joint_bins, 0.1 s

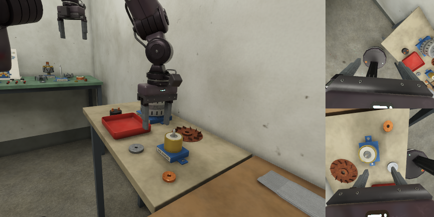R joints 16 136 -70 118 -32 21 45, 182 -574 92, 0 0 -100, -75 66 0, 66. L joints 158 -10 -133 87 -27 69 -158, 437 -79 352, 0 0 -100, 0 -100 0, 110. Torso joints 754. Base. Camera -276 -701 291, 93 22 -30, 25 -97 6

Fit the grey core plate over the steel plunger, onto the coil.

128 126 123 137 132 117 124 152 128 128 128 128 128 128 128 255 128 128 128 128
